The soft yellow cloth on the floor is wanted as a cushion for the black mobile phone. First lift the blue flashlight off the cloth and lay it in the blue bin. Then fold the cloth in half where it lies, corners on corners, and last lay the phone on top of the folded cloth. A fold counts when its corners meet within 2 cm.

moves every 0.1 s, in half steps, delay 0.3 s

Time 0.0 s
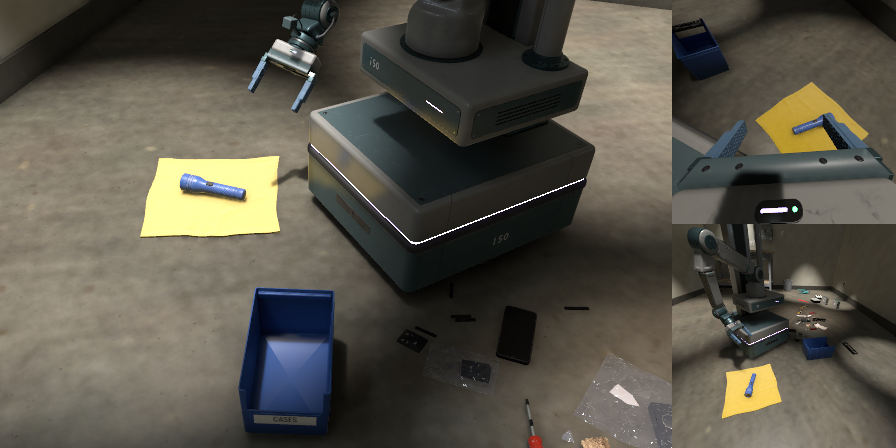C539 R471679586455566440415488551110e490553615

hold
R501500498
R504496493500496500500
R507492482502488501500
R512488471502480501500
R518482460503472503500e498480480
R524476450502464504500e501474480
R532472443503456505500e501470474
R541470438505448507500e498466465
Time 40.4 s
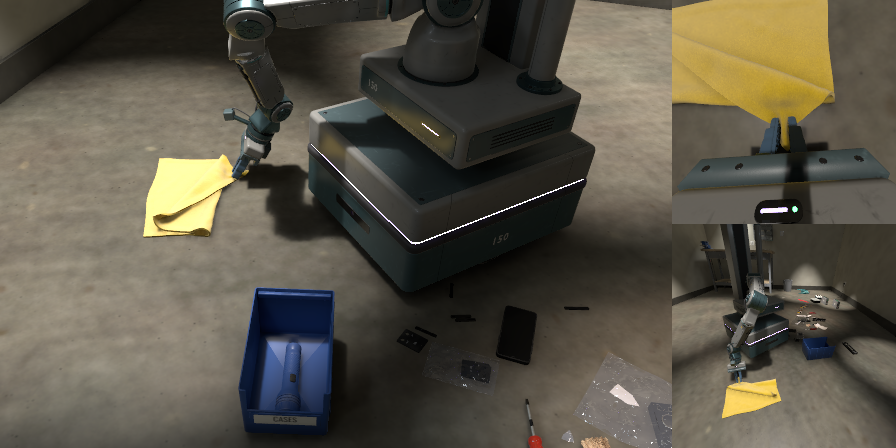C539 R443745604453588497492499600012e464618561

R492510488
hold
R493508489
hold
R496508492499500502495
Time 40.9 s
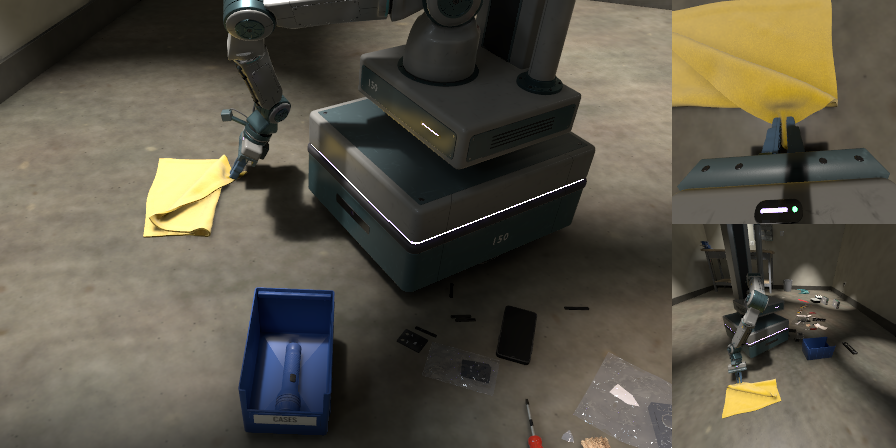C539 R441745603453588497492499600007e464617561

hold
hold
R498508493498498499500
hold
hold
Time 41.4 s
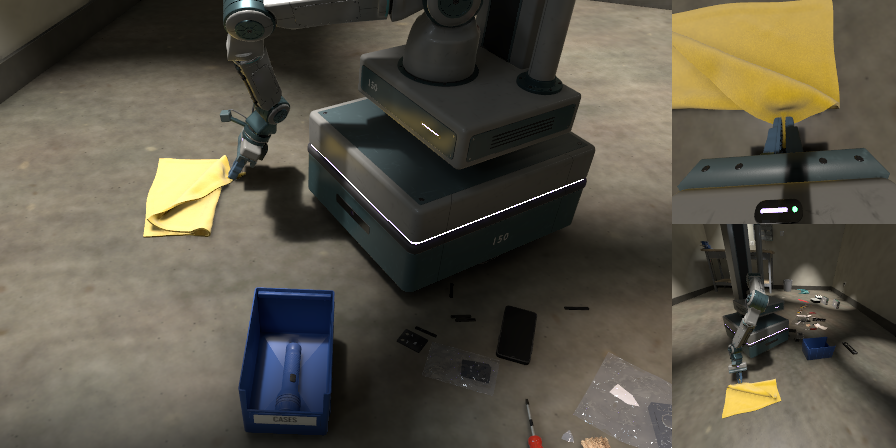C539 R441745602452588497492499600004e464617560

R494500495498504499500
R490492497497508497500
R482478500497514497500
R476464506497520495500
R471458507496528492500
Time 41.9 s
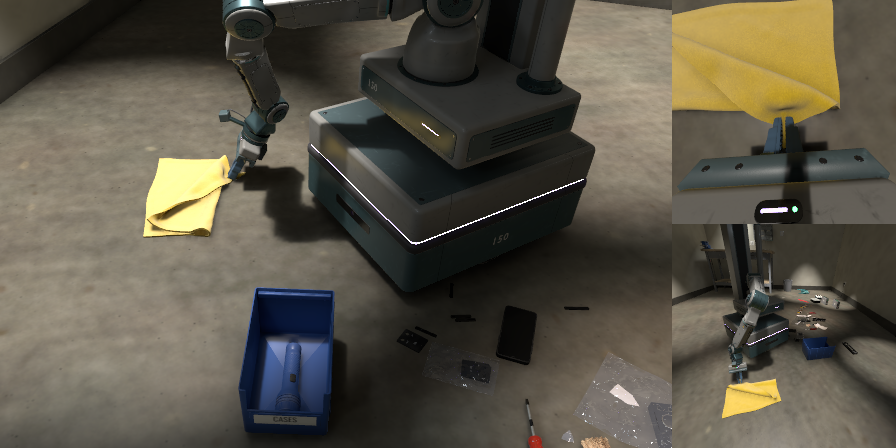C539 R440744602453588498494500600004e464617560

R467460509496534489500
R464470509496536489500
R463480511496536489500
R463492511498536490500
R463496511498534490500
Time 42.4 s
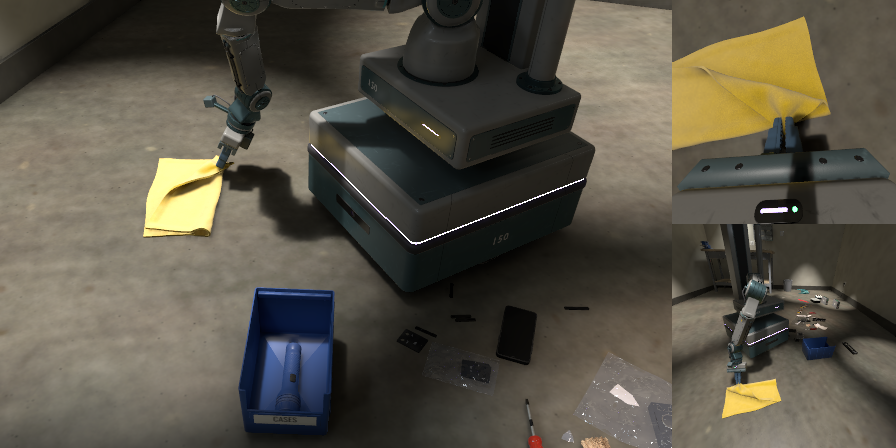C539 R433735603459591505517503599004e463605562

R464502509495534491500
R462502508495536491500
R464508509498536490500
R464508509498534490500
R463512511496532492500
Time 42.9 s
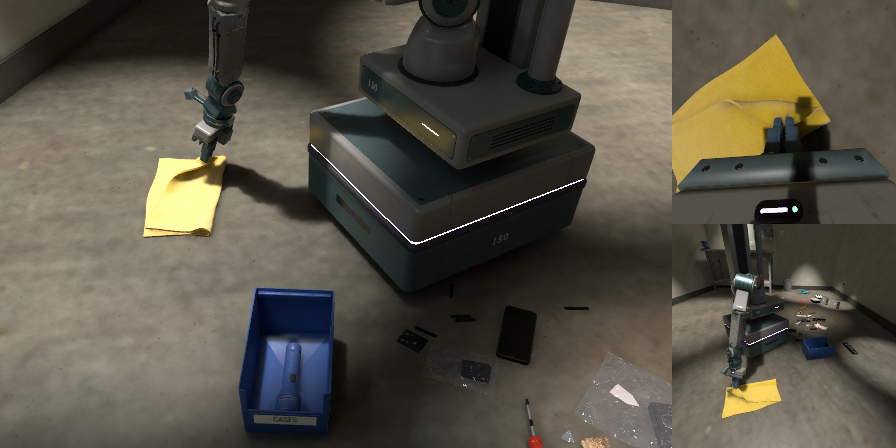C539 R423734606471595512547503588004e464597574

R461512509495530493500
R465512507497524495500
R468510507498516496500
R475506505500508497500
R483504502500504500500
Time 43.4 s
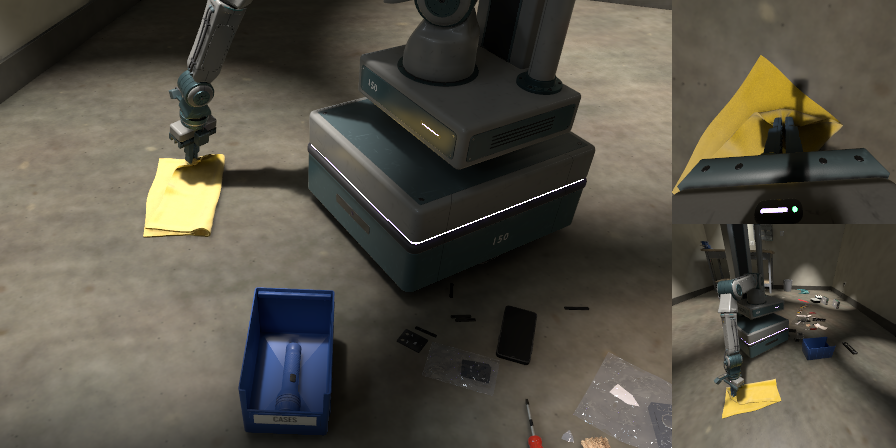C539 R414737609483597516571501571004e468603593

R492502501
hold
R500500500
hold
hold
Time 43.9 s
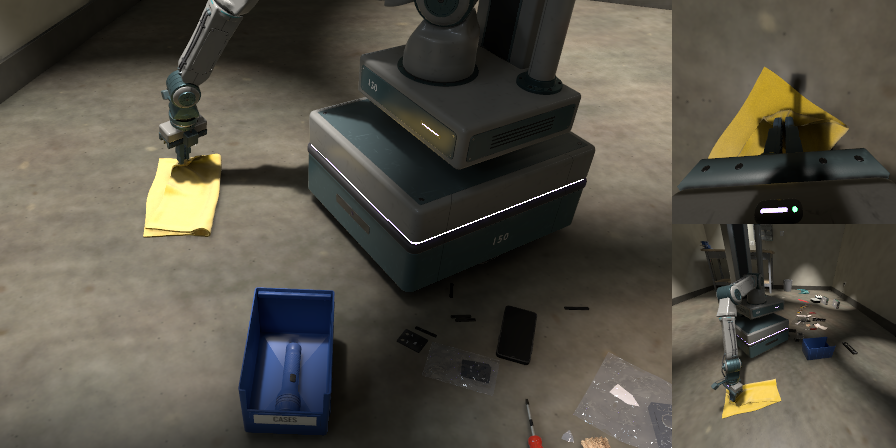C539 R409738610485597517575500567004e469610595

hold
R496500499
R490500499
R483500499
R476500498
R471500497
R473500498
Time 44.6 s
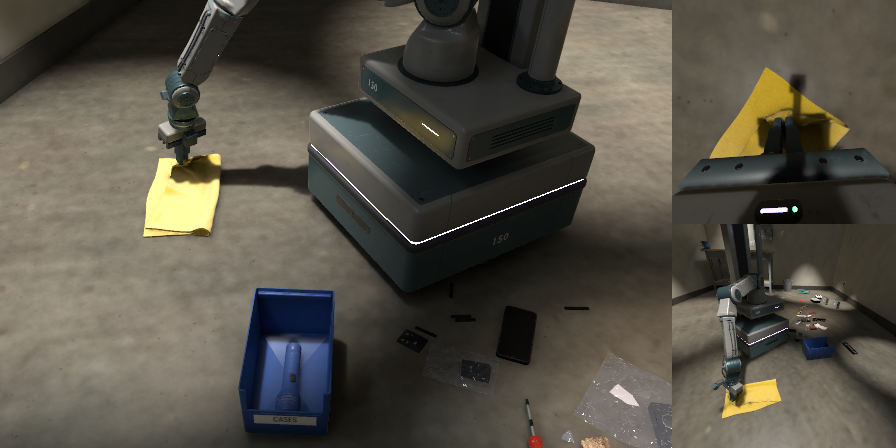C539 R408738609485597517575500567004e469611595

R480500499
R487500500
R493500499
hold
hold
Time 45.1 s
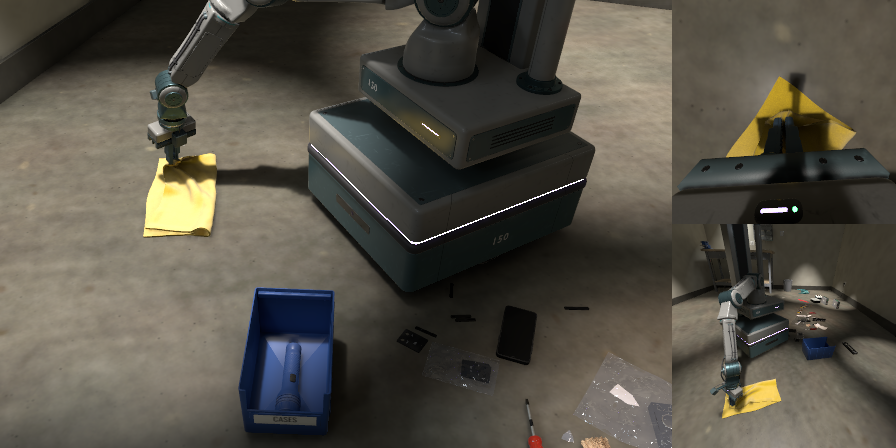C539 R402738609485597517575500567004e470616595

hold
R500500500500500500510
R500500500500500500506
hold
R500498500
hold
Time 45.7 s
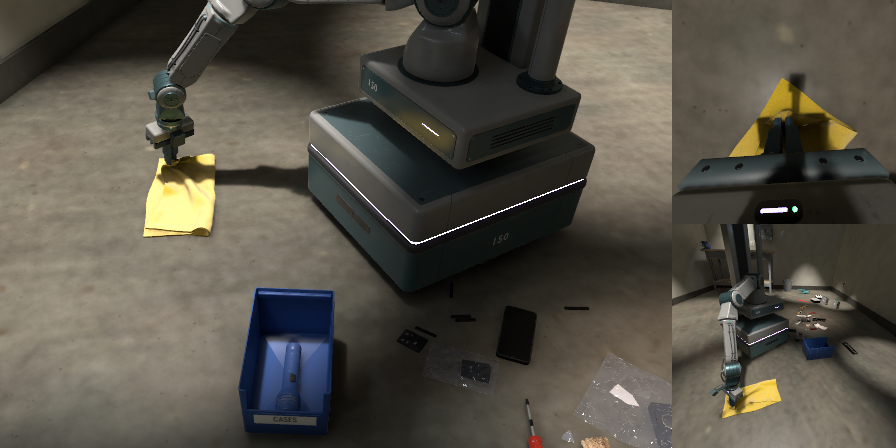C539 R401738609485597517575500567012e470617594

hold
R500500500500500500529
R501496498
R503486497500500500540
R506474492500500500525
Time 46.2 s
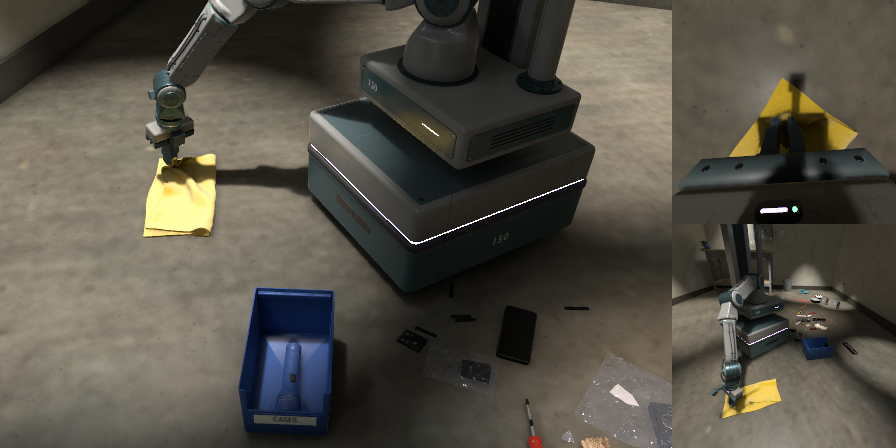C539 R401738609485597517575500567010e470617594

R515464482503500503517
R527456468509500508500
R539458457514500512500
R547470453517500511500
R542480459515500510500
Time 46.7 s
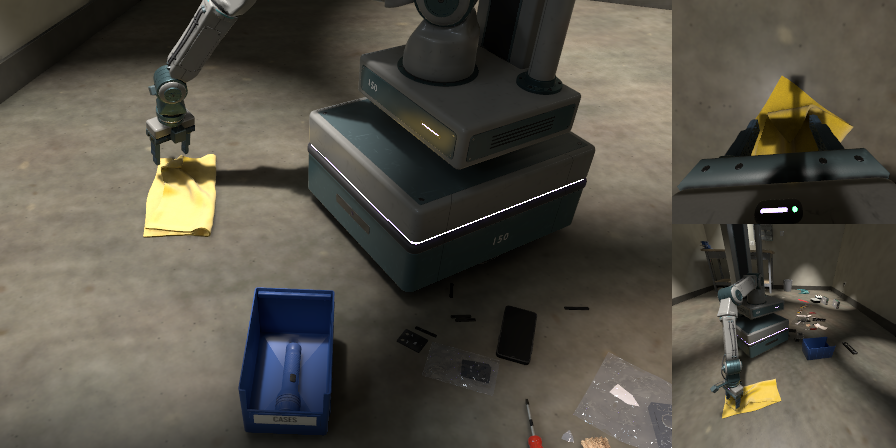C539 R403733607484597518575500566072e469609593

R530488470511500509500
R517494483508502506500
hold
hold
hold
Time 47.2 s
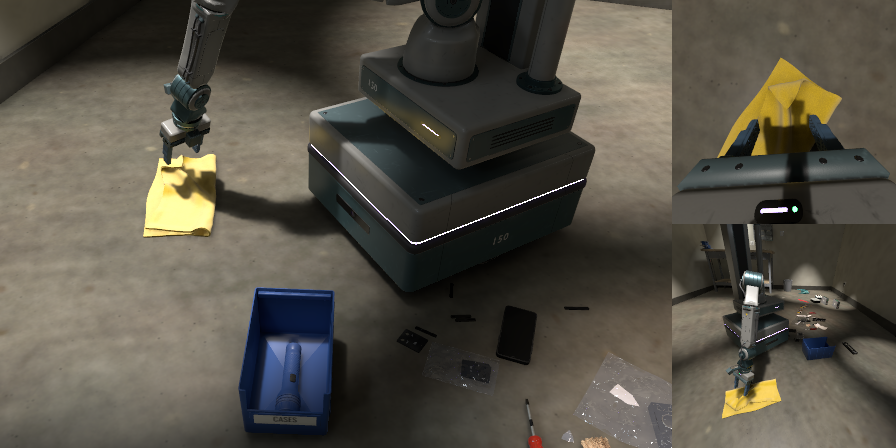C539 R412726596474592528574500567072e464594561

hold
R503506500497498497491
R503514500494496495468
R504526501489494488500
R506536499486492486481
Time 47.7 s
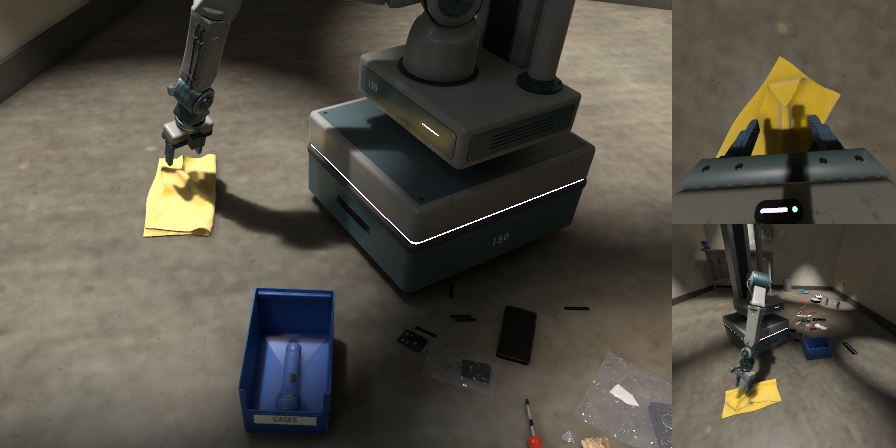C539 R413726595473591530575500566072e464595556

R502544504483492486500
R499550504485492487495
R497548510489496491500
R491542511494498495500
R486532514
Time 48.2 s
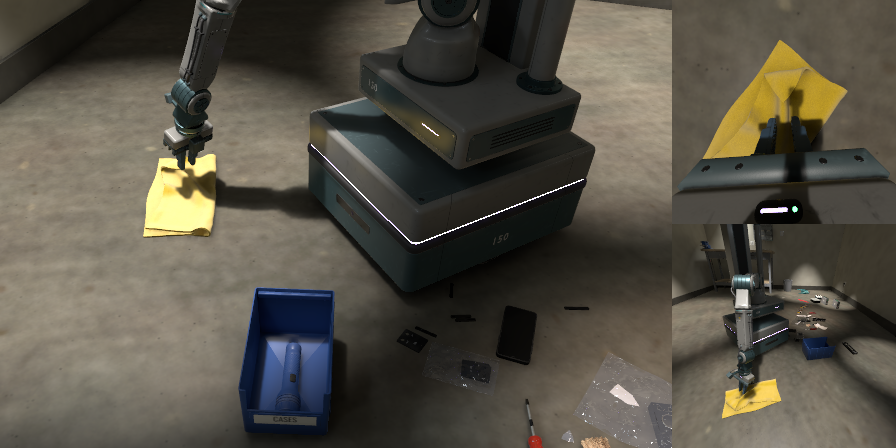C539 R414733596481596520571499570021e465599579

R481524520
R472512524499500502500
R467504530
R462500536
R460500539
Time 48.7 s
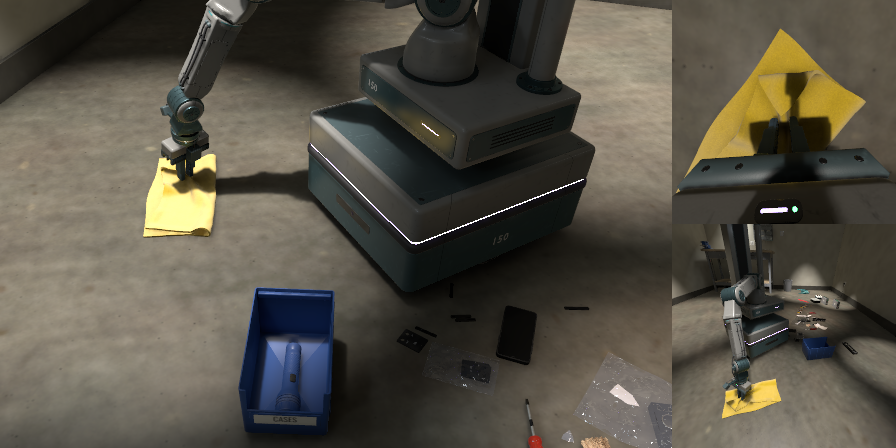C539 R411743599486598515570499572016e468613591

R457498539
R457494539
R465482536500498500500
R474466528502496501507
R487452510502490504500
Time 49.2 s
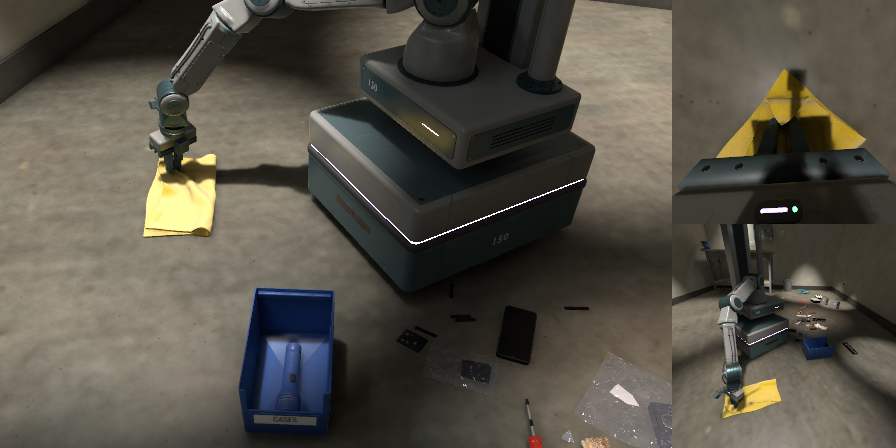C539 R401743609485598514570500572016e472624596

R502448494501484506510
R521450478502476507500
R537458465502470507512
R546464457504466508500
R548470454504464508511
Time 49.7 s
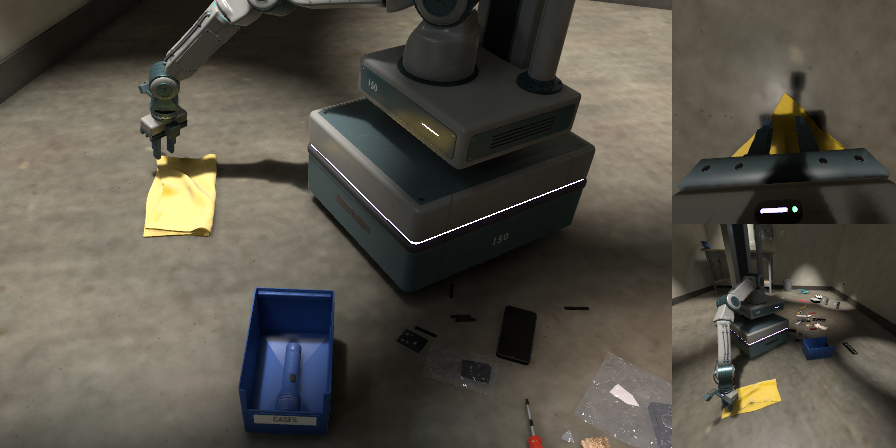C539 R396734613482597514564501577032e472619600

R548472452502464510500
R551472451501464508511
R552472453502464507500
R552472453504464508511e477454353
R548470452504464508500e487468362
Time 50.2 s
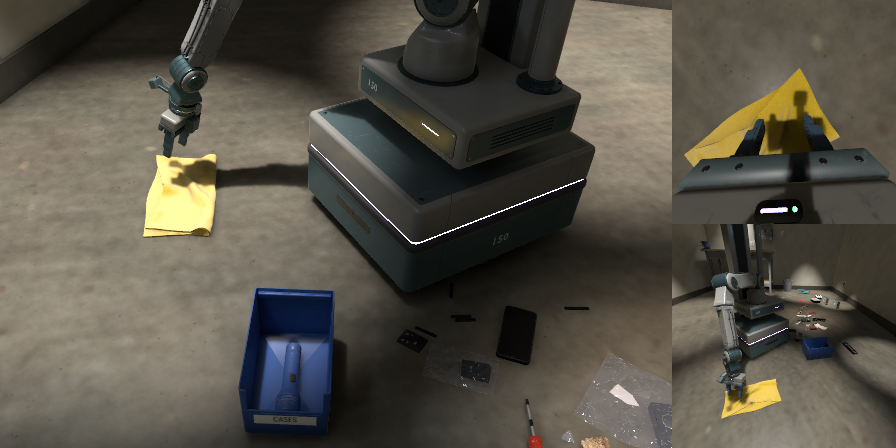C539 R407725603471595510538502592055e470594595

R546468457504464508508
R542472459504468508500
R535478467502474507503
R526486475502480504500
R516490484500488503500
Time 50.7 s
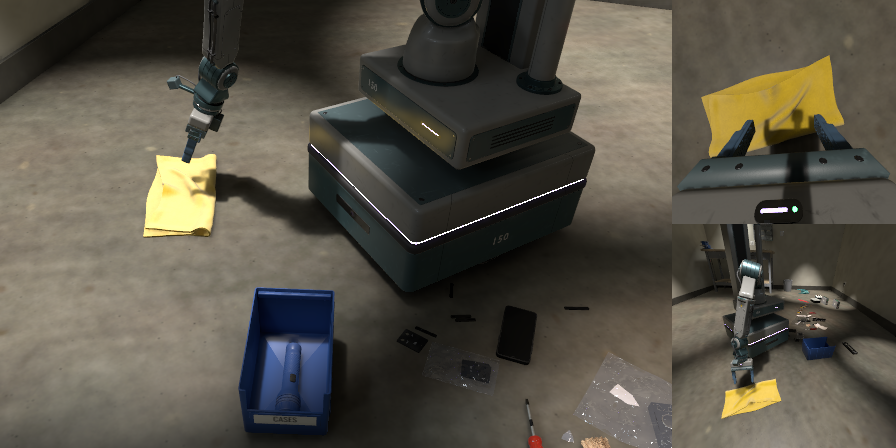C539 R420717590462592501506502600085e466583563

R508496491500494503500
hold
R500500500
hold
R498500499
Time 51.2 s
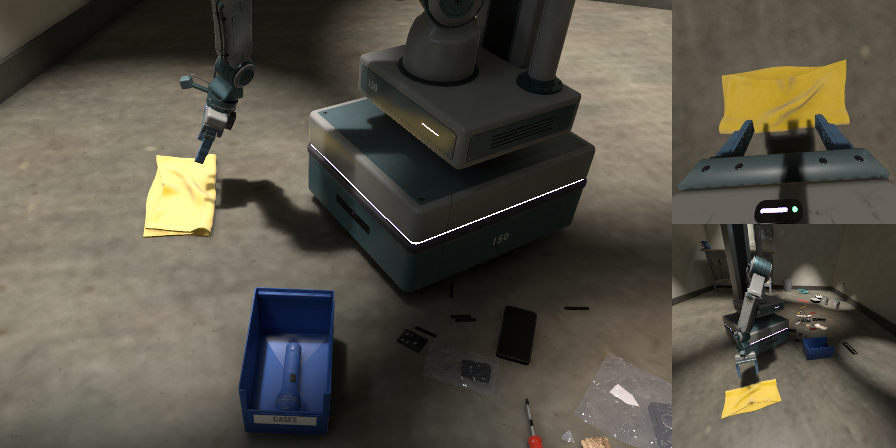C539 R426713584458591496490500600088e467580554

R492506494500498500500
R483516486498496499493
R468528473498494499500
R455540463498492499493
R442550451496488499500
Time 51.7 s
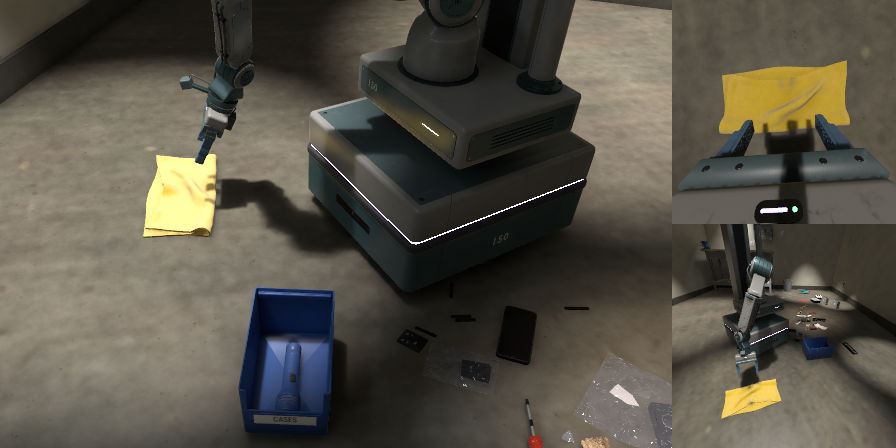C539 R426714584458590496490500599088e467581553

R433556447496486499494
R430560444496486499500
R431560445496486499496
R441554456496488502500
R453548463497492500500
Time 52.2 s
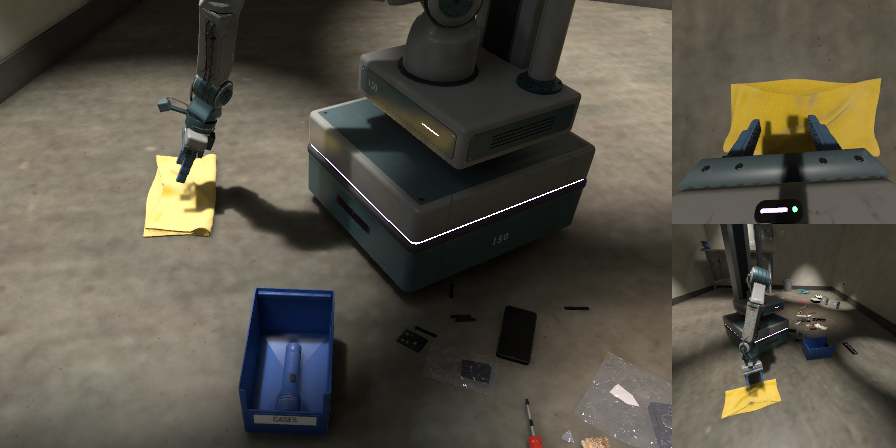C539 R413725573460591490481503598068e464592556

R466544475497494500500
R477540486
R487534494
R490526497
R494518498
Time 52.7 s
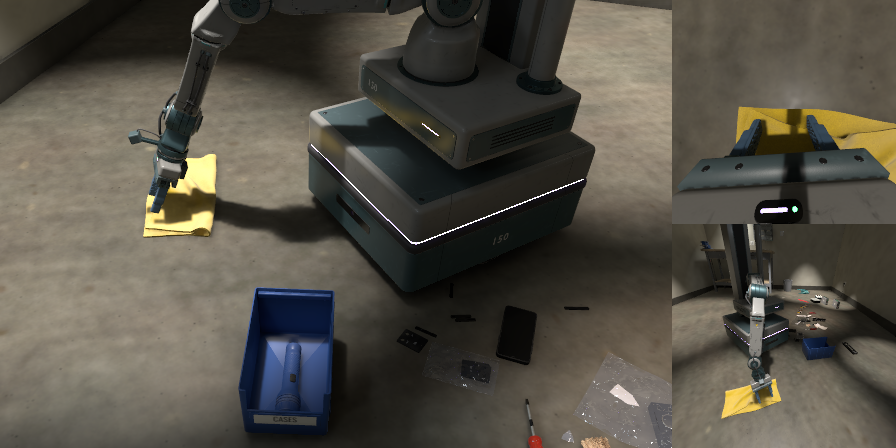C539 R399739562461591483472506596064e463609559

R497510500500500500497
R498510499500500500490
R500508497500500500505
R501508496500500500509
hold
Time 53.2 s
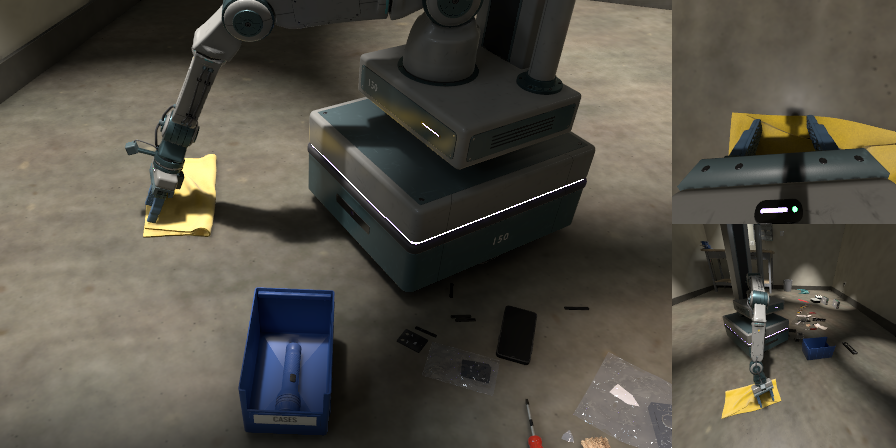C539 R397744562461591483471505596061e464616559

hold
hold
R503506497497500500504
R504506495497500500509
R504506495498498499500
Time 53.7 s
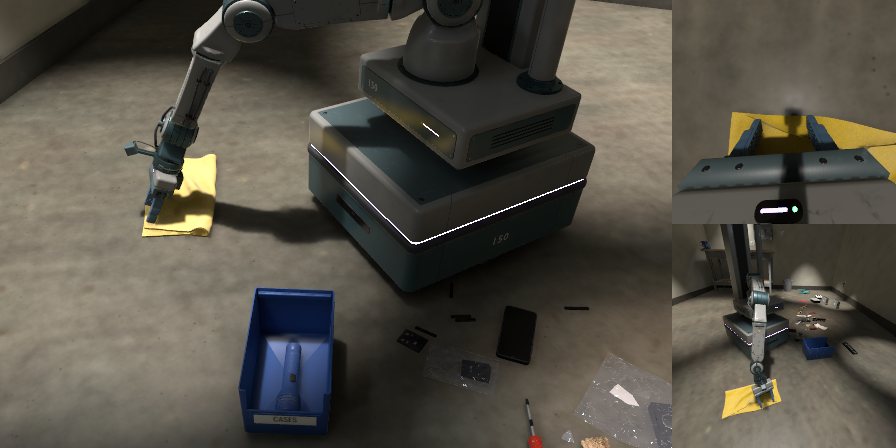C539 R396744561461591484472504596063e464617558

R504506495498498499506
R505506494
R504506495498500499505
R504506493
R505506494
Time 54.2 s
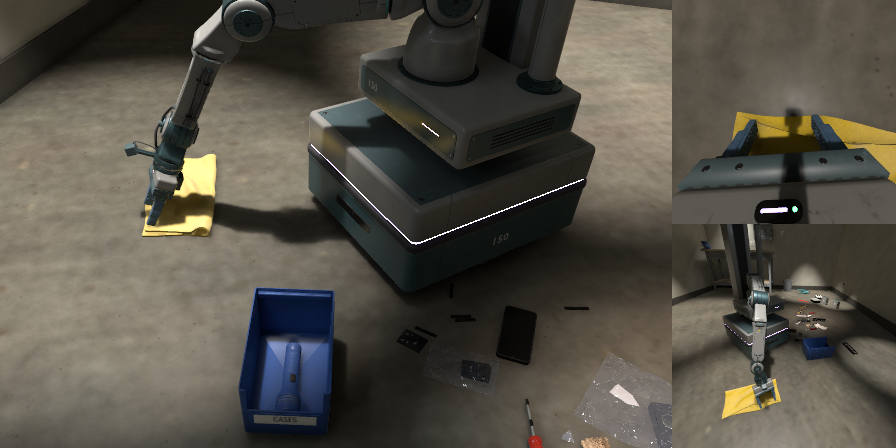C539 R397744560461590483471505596077e464616558

R505506494
hold
R504506495
hold
hold
R504498495
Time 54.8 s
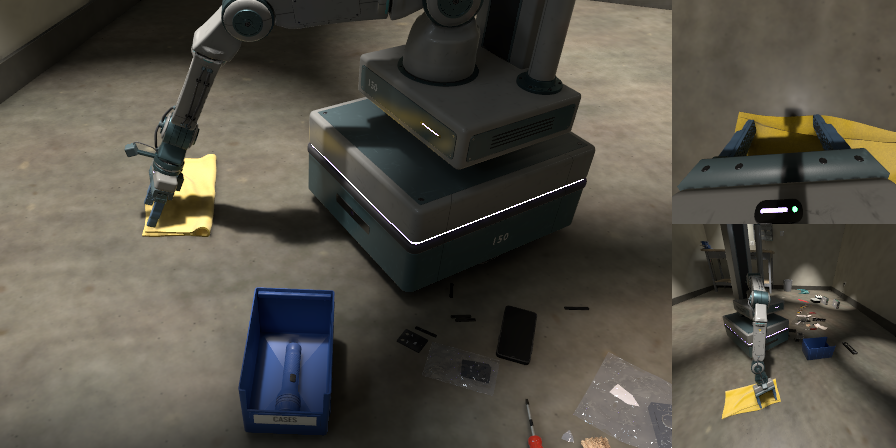C539 R397744560461591484471505596083e464616558

R504488495
R503468497e497464503
R504446495e496442502
R510430485
R522430471500496500500
R537438453500494500500
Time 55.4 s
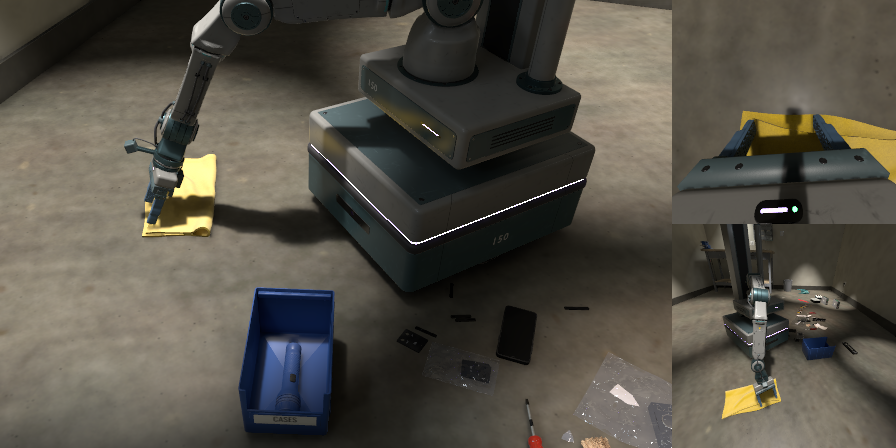C539 R397740559461591483471505596082e464613557

R549450434500494500500
R561462421501492498500
R565470416501490498500
R567474413501490498500
R567474413500492500500
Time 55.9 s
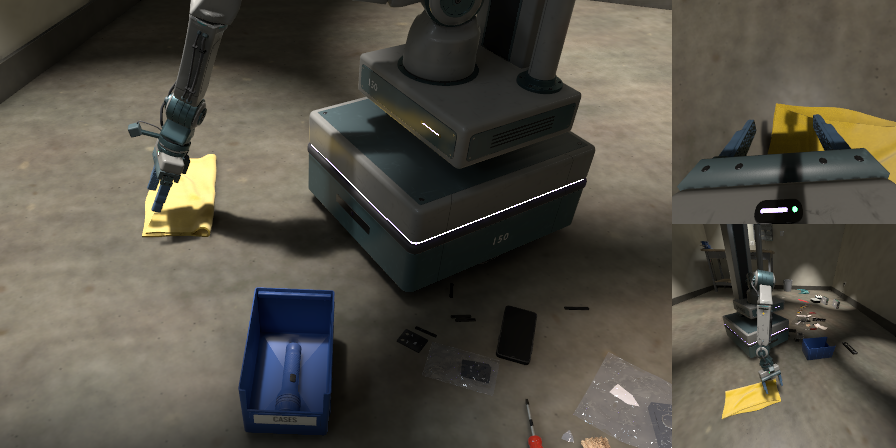C539 R406724547461590482468505594082e465593551

R567472410500492500500
R569474411500490500500
R570472415503490500500
R574472421503490500500e553466427
R578470422500490500500
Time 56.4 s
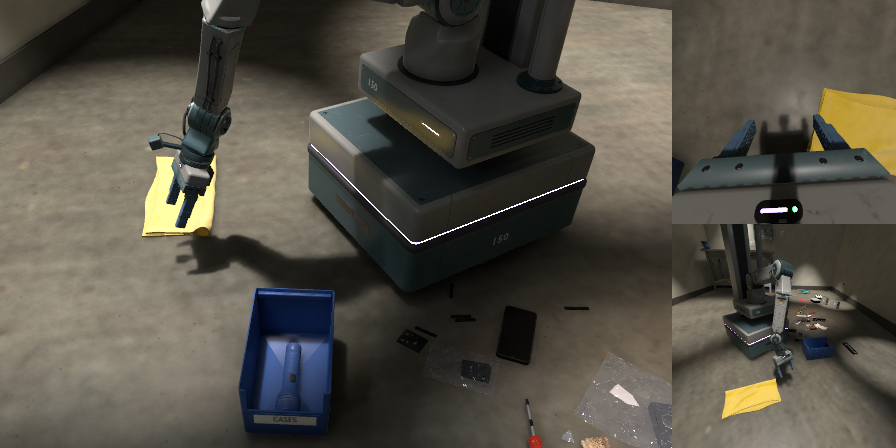C539 R424716524463590479460505592082e473582526

R581470424500490500500
R583470426500488500500
R583470429501488498500
R583470431500488500500
R584472430500488500500
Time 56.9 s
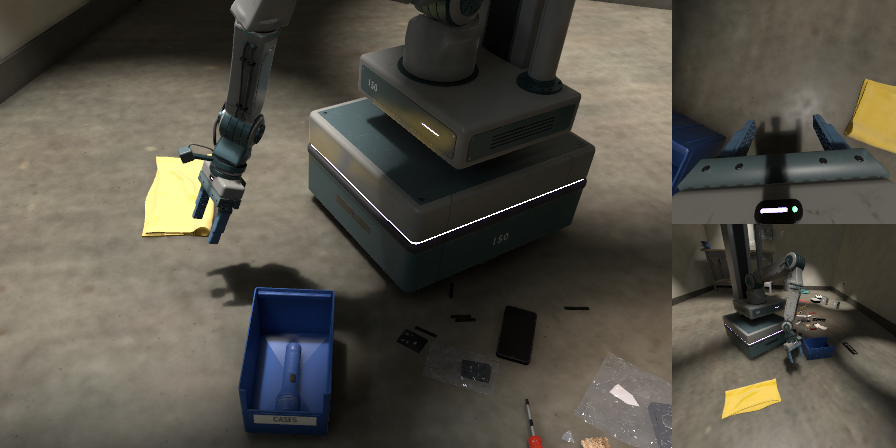C539 R444709503465591476452504587082e488573506

R588478432500488500500
R591484435502488501503e578478456
R594490437502488501500e580486457
R597494440500488500500e584492458
R598498441500488500500
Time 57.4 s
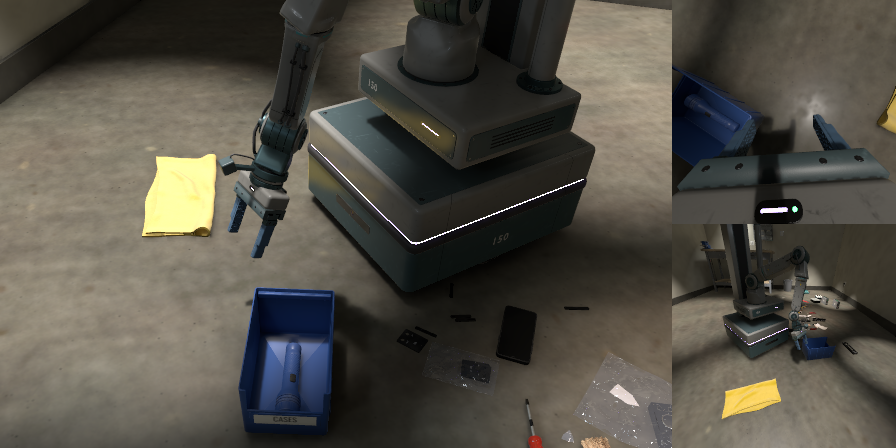C539 R467702485468591473442504582082e508566491

R599500444500486500500
R600500448502486501500
R602500452502486501503
R605500455500486500500
R606500461500486500500
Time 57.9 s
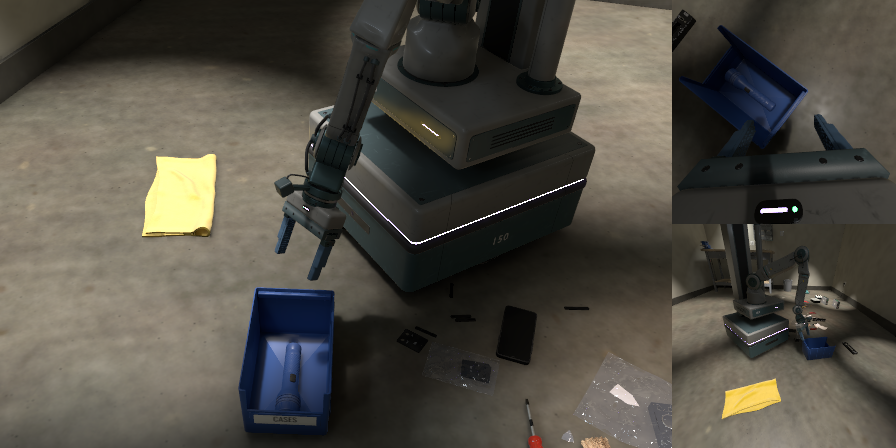C539 R492701470470591470433503574085e531563481

R608500465500486500500e593496494
R609500469502486501500e594498500
R610504474502486501500
R610510480500486500500
R608518489500486500500
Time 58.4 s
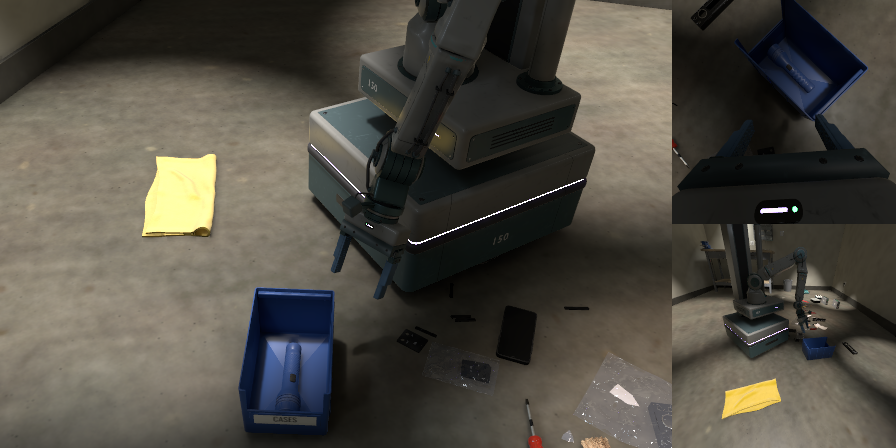C539 R520701459474591467425502566088e557563476

R609524497500486500500
R608528504499486502500
R607532509499486502500e598532519
R607532516500486500500e592532524
R604532522500486500500e589532530
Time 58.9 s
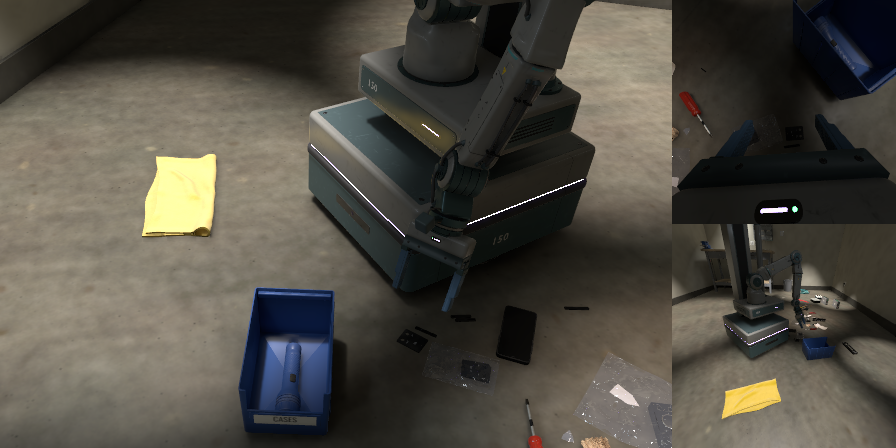C539 R549705456478591464417502555088e582566478

R602532533499486502500e589532537
R598532542500486503500e586532543
R593532554502486501500e584534549
R589530556500486500500
R579528555500486500500
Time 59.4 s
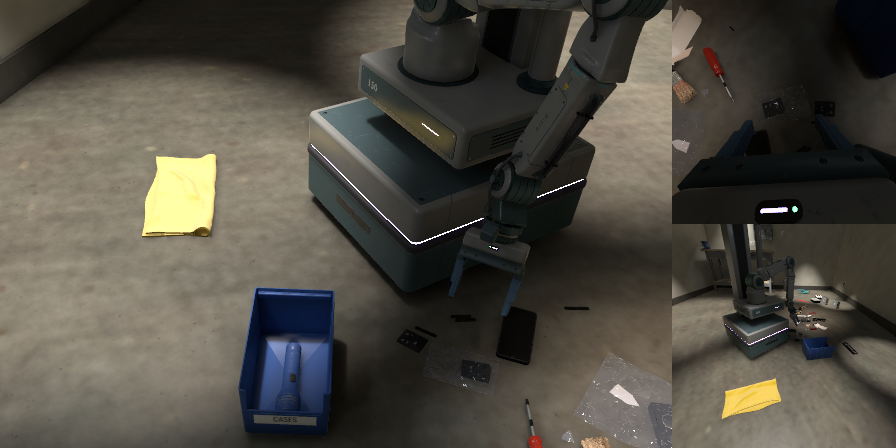C539 R577713462481590461410501545088e607574485

R568524546500488500500
R548518533500492500500
R532510518
R515504510500498500500
hold
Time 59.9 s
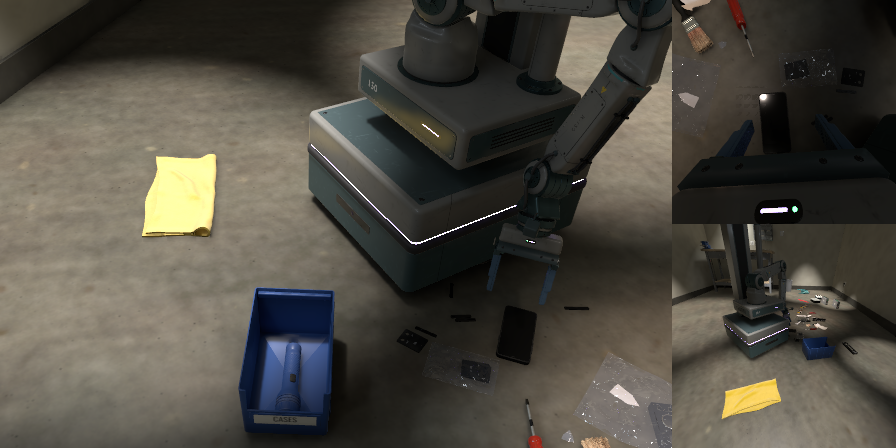C539 R598721475486590459406500534088e627582499

R500500500
hold
R500502500
R501512498
R502526494500500500497
R506548489e502548488
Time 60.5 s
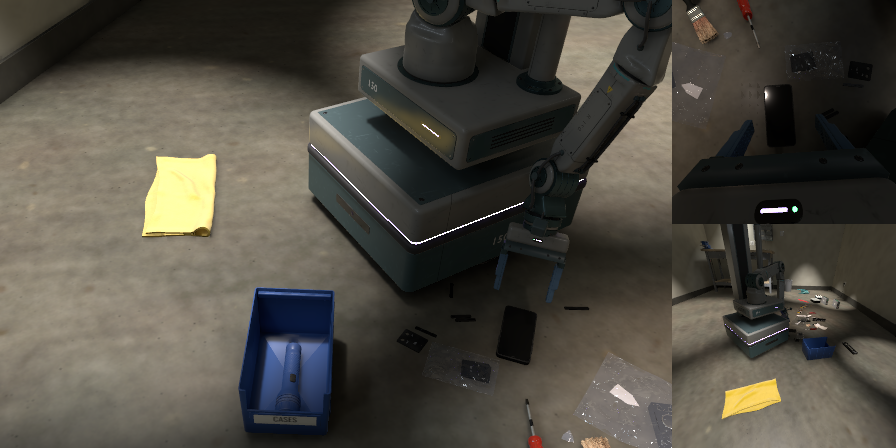C539 R601722477486590459405500532088e631584503

R507566488e502564486
R509576486500498500500e502574488
R507574488
R505560488
R501544490
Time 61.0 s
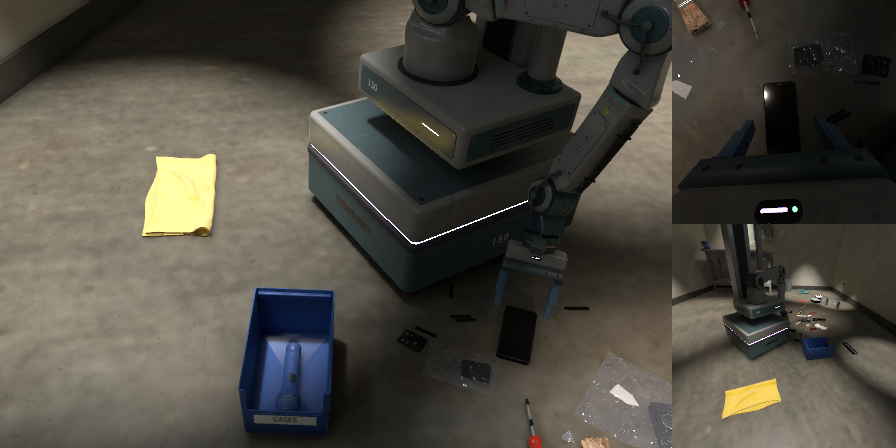C539 R602733475486590459405500532085e631593501

R499526494
R500514497
R501506498
hold
hold
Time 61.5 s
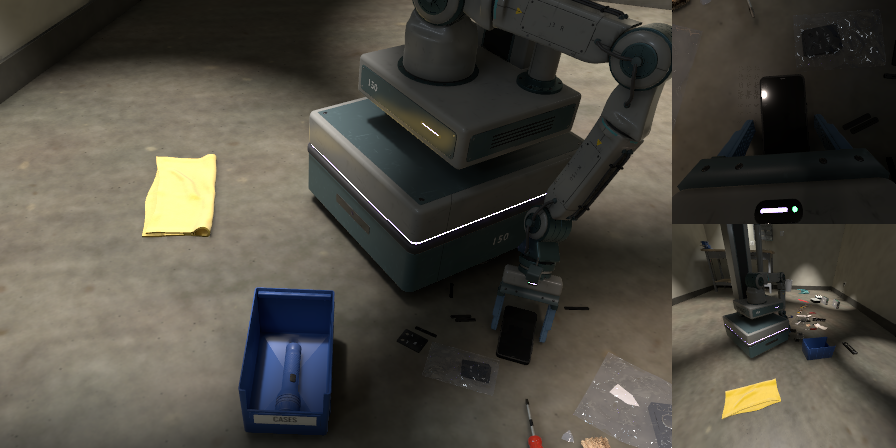C539 R603745472486590459405500531085e631607500

R501502498500500500495
R501500498499500502460
R498500499500500503460
R498500499502500501490
R498500499500500500490
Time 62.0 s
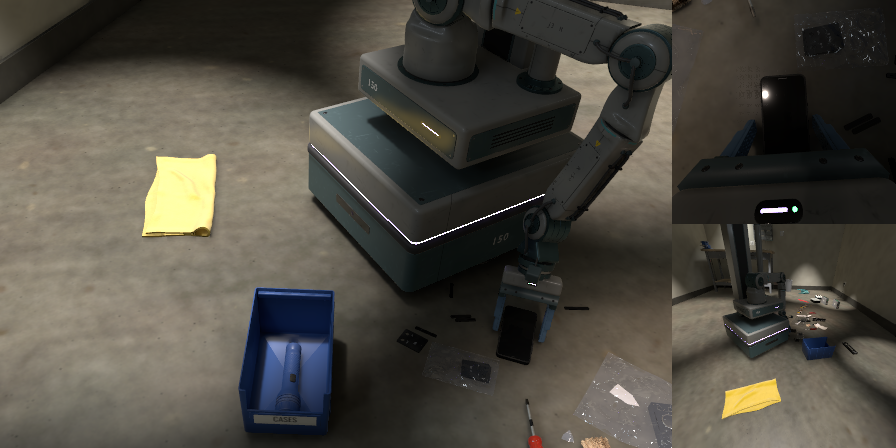C539 R603746472487590459405501531067e631607499

R498500499500500500490
hold
hold
hold
hold
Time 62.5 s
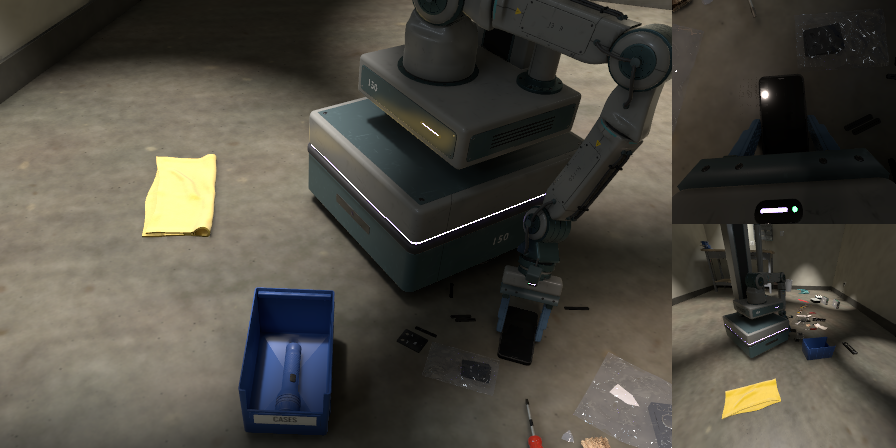C539 R603746472487590459405501531066e631607499

R500494500
R499486502
R500470500
R498454499500502500500
R488438493500506500500e489442494
R472432487499510502500e480436486
R451436477499516502500
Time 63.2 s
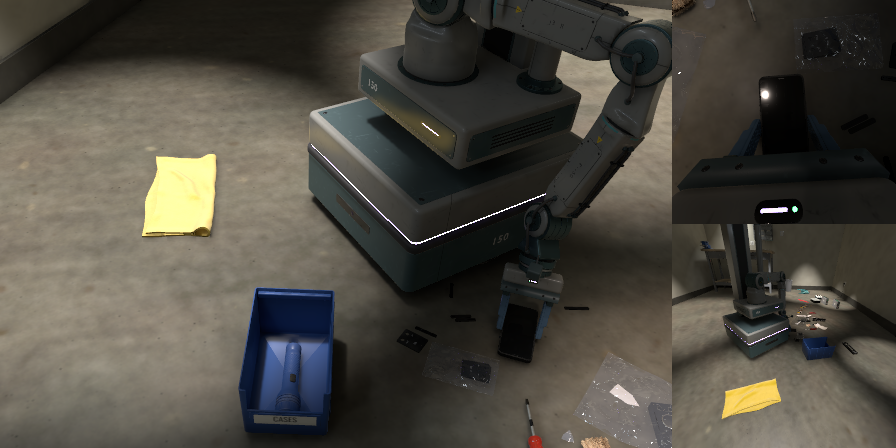C539 R603743472487590459405500531065e631605500

R433442468500524500500
R415452461500530500500
R408454457500532500500
R404456459500534500500
R403456463500534500500e433460462
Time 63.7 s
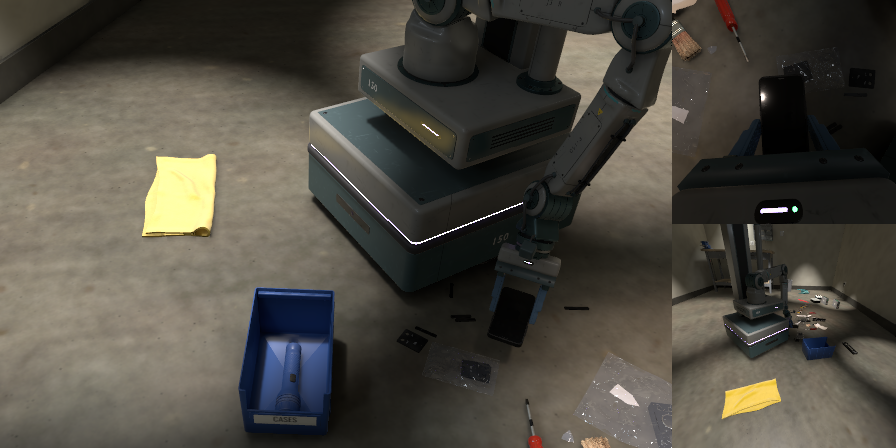C539 R593727467482590461409500542065e625589495

R399458471500534500500e430462465
R396458481500534500500e431464471
R396458491499534502500e430464475
R395458498499532502500e431464479
R394458503500532500500e430466484
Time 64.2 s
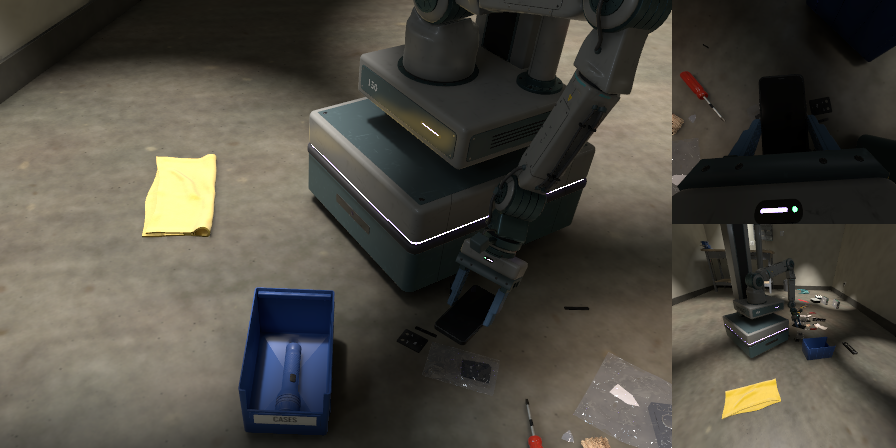C539 R568715457471590468426501567065e607578484

R393460507502534501500e429468485
R395466511502534501500e428474487
R395474517500534500500e429482488
R395484527500534500500e425490487
R394488534499534502500e422496487
